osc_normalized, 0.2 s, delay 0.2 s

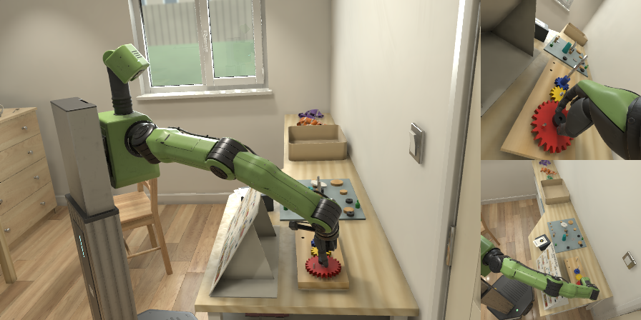R 357 -631 67, 0 0 -100, 77 64 0, 8, tips 5 31 125, 23 64 125, 6 45 70, -10 42 61. Base. Camera -389 -1362 737, 52 79 -32, 82 -57 -6

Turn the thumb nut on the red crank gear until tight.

[-0.002, 0.004, -0.003, 0.000, 0.000, 0.000, 1.00, 0.000, 0.000, 0.000, 0.000, 0.000, 0.000, 0.000, 0.000, 0.000, 0.000, 0.000, 0.000, 0.000, 0.000, 0.000]
